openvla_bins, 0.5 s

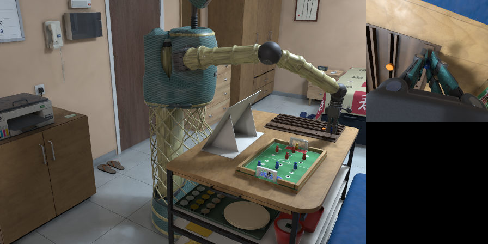R 853 46 1864, 1 94 34, -59 28 -76, 11. Base. Camera 749, -1 -94 -34

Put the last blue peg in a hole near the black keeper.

78 128 65 128 128 128 0 128 128 128
